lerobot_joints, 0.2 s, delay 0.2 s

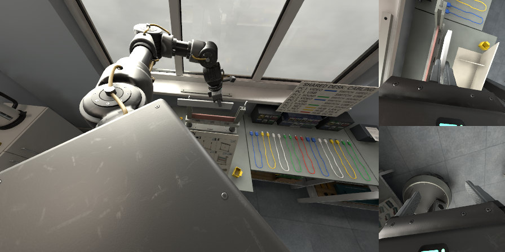R joints 14 48 -117 81 7 -32 149, 60 -402 654, 0 0 -100, -71 -71 1, 110. L joints 82 62 -94 106 -60 -7 -88, 526 371 1070, 27 -23 -94, -64 -77 1, 8. Torso joints 923. Base. Head 55 57. Camera 91 58 1606, 32 45 -84, 82 -58 0
{"right_j1.pos": 14.1, "right_j2.pos": 48.4, "right_j3.pos": -117.0, "right_j4.pos": 81.4, "right_j5.pos": 7.3, "right_j6.pos": -31.7, "right_j7.pos": 148.8, "right_grip.pos": 100, "left_j1.pos": 82.3, "left_j2.pos": 62.3, "left_j3.pos": -93.9, "left_j4.pos": 106.0, "left_j5.pos": -60.0, "left_j6.pos": -7.0, "left_j7.pos": -88.4, "left_grip.pos": 8, "t1.pos": 922.7, "forward.pos": 0.0, "left.pos": 0.0, "turn_left.pos": 0.0, "pan.pos": 54.9, "tilt.pos": 56.6}

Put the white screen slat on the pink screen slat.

{"right_j1.pos": 14.0, "right_j2.pos": 48.3, "right_j3.pos": -117.0, "right_j4.pos": 81.5, "right_j5.pos": 7.4, "right_j6.pos": -31.9, "right_j7.pos": 148.8, "right_grip.pos": 100, "left_j1.pos": 83.4, "left_j2.pos": 51.6, "left_j3.pos": -93.3, "left_j4.pos": 93.3, "left_j5.pos": -61.4, "left_j6.pos": -4.0, "left_j7.pos": -92.2, "left_grip.pos": 0, "t1.pos": 922.7, "forward.pos": 0.0, "left.pos": 0.0, "turn_left.pos": 0.0, "pan.pos": 54.8, "tilt.pos": 56.6}
